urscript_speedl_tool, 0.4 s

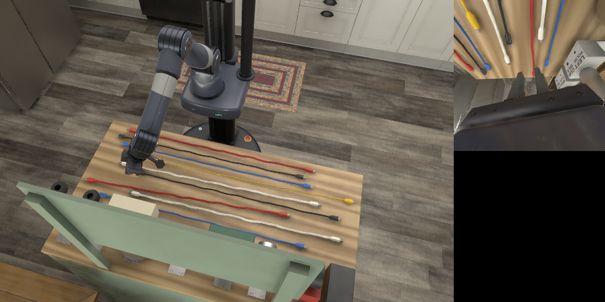R -371 1148 668, -45 89 9, -1 9 -100, 23. Base. Camera 1288, -1 84 54, 100 1 0

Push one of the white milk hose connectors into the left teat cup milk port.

speedl(in_tool([0.037, 0.140, 0.091, 0.09, -0.20, 0.51]), a=5)
rq_move(201)
set_base([0.000, 0.000, 0.000])
